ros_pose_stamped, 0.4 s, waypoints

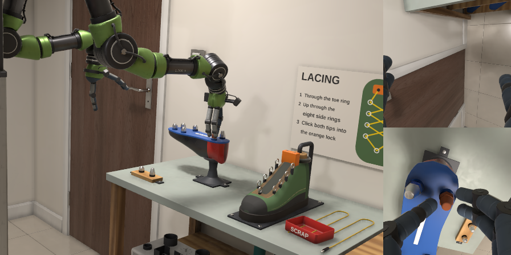R 610 -136 971, -1 0 -100, -75 -66 1, 23, tips 0 -21 145, 12 19 146, -12 19 147. L 362 263 1037, 53 8 -85, -84 -13 -53, 126, tips 0 75 145, 12 -74 147, -12 -74 147. Base. Camera -213 -1488 1287, 47 86 -19, 88 -46 6
right_pose: {position: {x: 0.6102, y: -0.1361, z: 0.9705}, orientation: {x: 0.912, y: -0.411, z: -0.005, w: 0.002}}
right_gripper: {position: 0.0228}
right_thumb: {thumb_x: 0.0000, thumb_y: -0.0207, thumb_z: 0.1453}
right_index: {index_x: 0.0115, index_y: 0.0189, index_z: 0.1461}
right_middle: {middle_x: -0.0115, middle_y: 0.0194, middle_z: 0.1467}
left_pose: {position: {x: 0.3621, y: 0.2634, z: 1.0367}, orientation: {x: -0.729, y: 0.626, z: -0.181, w: 0.209}}
left_gripper: {position: 0.1261}
left_thumb: {thumb_x: 0.0000, thumb_y: 0.0752, thumb_z: 0.1454}
left_index: {index_x: 0.0115, index_y: -0.0741, index_z: 0.1465}
left_middle: {middle_x: -0.0115, middle_y: -0.0741, middle_z: 0.1465}
base: {forward: 0.0000, left: 0.0000, turn_left: 0.000}

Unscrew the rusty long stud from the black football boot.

right_pose: {position: {x: 0.6114, y: -0.1348, z: 0.9704}, orientation: {x: 0.859, y: -0.511, z: -0.003, w: -0.002}}
right_gripper: {position: 0.0229}
right_thumb: {thumb_x: 0.0000, thumb_y: -0.0207, thumb_z: 0.1451}
right_index: {index_x: 0.0115, index_y: 0.0191, index_z: 0.1460}
right_middle: {middle_x: -0.0115, middle_y: 0.0199, middle_z: 0.1469}
left_pose: {position: {x: 0.3623, y: 0.2634, z: 1.0366}, orientation: {x: -0.729, y: 0.626, z: -0.181, w: 0.209}}
base: {forward: -0.0001, left: 0.0000, turn_left: 0.000}
